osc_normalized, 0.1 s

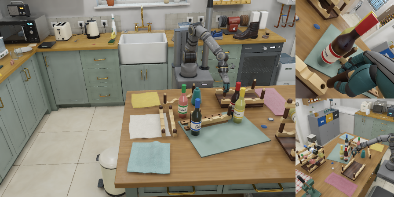R 519 168 136, 1 0 -100, 100 -2 1, 14, tips 13 27 104, 20 53 105, 5 53 105. Base. Camera 1899 -311 908, -86 -2 -51, 0 100 -4

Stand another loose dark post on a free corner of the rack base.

[0.000, 0.001, -0.006, 0.000, 0.000, 0.000, 1.00, 0.000, 0.000, 0.000, 0.000, 0.000, 0.000, 0.000, 0.000, 0.000, 0.000, 0.000, 0.000]
